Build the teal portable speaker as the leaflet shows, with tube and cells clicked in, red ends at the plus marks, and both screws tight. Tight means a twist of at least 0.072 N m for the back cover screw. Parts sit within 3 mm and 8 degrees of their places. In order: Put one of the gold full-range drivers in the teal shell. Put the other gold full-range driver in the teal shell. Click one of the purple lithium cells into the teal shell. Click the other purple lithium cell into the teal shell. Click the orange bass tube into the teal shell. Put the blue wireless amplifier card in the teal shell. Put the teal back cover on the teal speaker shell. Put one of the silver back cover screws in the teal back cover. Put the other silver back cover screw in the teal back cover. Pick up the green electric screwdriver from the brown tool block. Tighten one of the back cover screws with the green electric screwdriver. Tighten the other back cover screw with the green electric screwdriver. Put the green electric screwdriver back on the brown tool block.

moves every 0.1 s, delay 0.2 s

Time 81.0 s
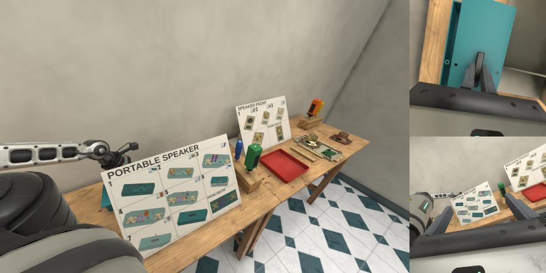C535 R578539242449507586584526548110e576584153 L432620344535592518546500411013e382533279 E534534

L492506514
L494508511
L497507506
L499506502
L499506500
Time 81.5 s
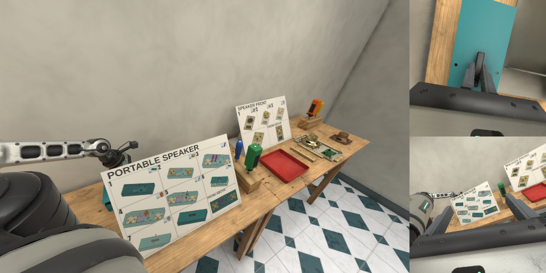C535 R578539242449507586584526548110e576584153 L429623349535592518546500411013e383534284 E534534

L499507500
L500506500
L500504500
L500502500
hold
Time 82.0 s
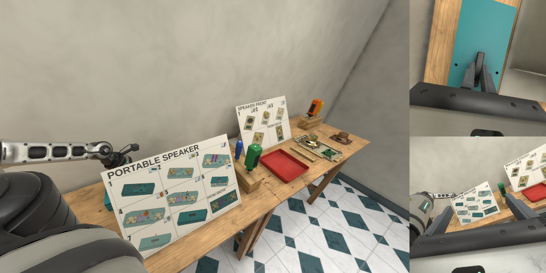C535 R578539242449507586584526548110e576584153 L429626350535592518546500411013e384534286 E534534

hold
L500501500500500500512
hold
hold
hold
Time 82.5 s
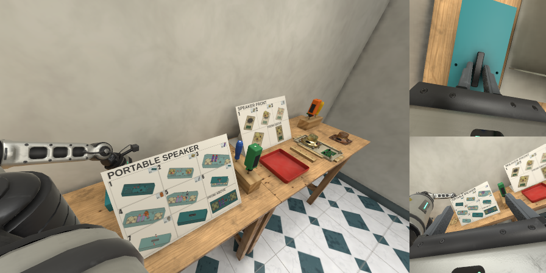C535 R578539242449507586584526548110e576584153 L429626350536591519547500411025e384534286 E534534

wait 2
L500491499
L498482497500499501500e495498486
L488485485498497504500e494497478
L478492472497496506497
L473500464496495507500
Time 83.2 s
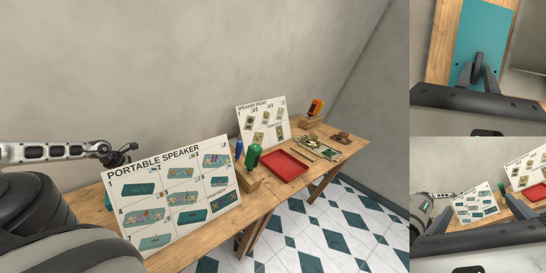C535 R578539242449507586584526548110e576584153 L428622348534592519548500412025e382534281 E534534

L471505460495495507496e496487471
L473507458495495507500e498489472
L476508456495494507497e499486472
L481507454495494507500e501484475
L486507453494495507497e502485478
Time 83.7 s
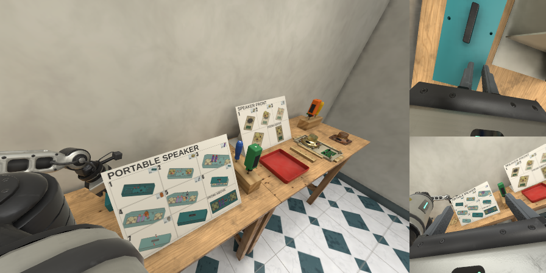C535 R578539242449507586584526548110e576584153 L413623328520597514556500417015e380527264 E534534

L491507451494495507500e503487479
L495507451494494507500e504483487
L497507455495495506500e505480500
L498508461495496505500e504483507
L499509470496496504500e502492509
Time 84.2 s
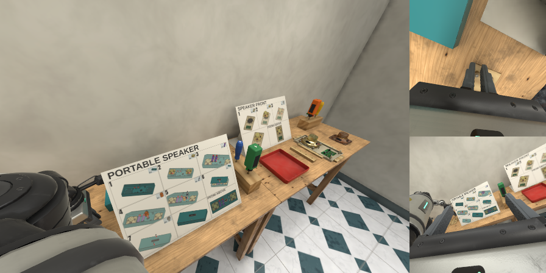C535 R578539242449507586584526548110e576584153 L407627299505600505565500424012e382517256 E534534

L500510480497497503500e500498510
L500507490
hold
hold
hold
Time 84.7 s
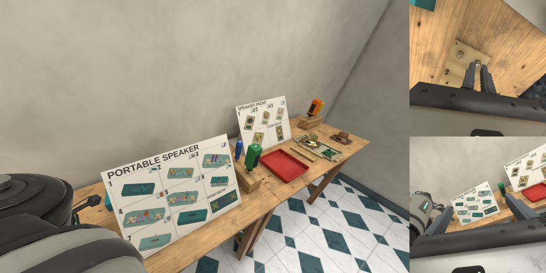C535 R578538242449507586584526548110e576584153 L406631289500600500568500427012e382515259 E534534

L499503500499500501500
L499507500
L500509500
L500508500
L500506500
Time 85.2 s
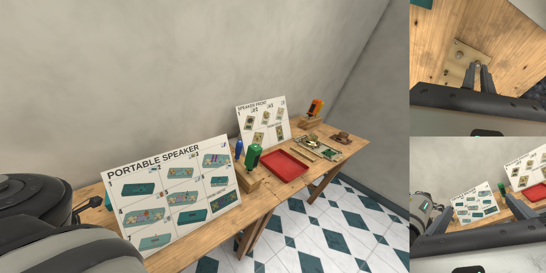C535 R578538242449507586584526548110e576584153 L406633289499600499568500427012e381517261 E534534

L500504500
hold
L500502500500500500488
hold
hold
